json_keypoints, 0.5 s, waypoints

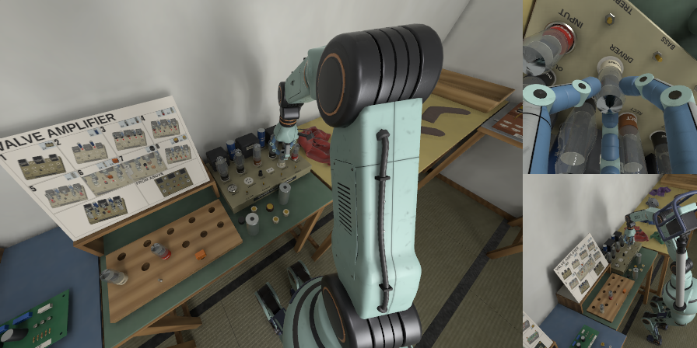R 451 -188 125, 1 0 -100, -11 99 -1, 23, tips 0 -19 145, 16 10 145, -18 11 145. Base. Camera 42 170 629, 55 -34 -77, -52 -85 0
{"arm": {"points": [449.3, -187.6, 245.2, 453.0, -209.6, 125.3, 448.3, -166.7, 125.0], "thumb": [0.0, -18.9, 145.3], "index": [16.4, 9.5, 145.4], "middle": [-18.0, 10.8, 145.0]}, "base": [0.0, 0.0, 0.000]}

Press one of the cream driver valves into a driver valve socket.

{"arm": {"points": [453.1, -189.0, 243.2, 453.7, -203.7, 123.2, 450.9, -174.6, 123.2], "thumb": [0.0, 8.6, 128.7], "index": [-18.5, -10.3, 117.8], "middle": [15.8, -9.2, 118.5]}, "base": [0.1, -0.2, 0.000]}
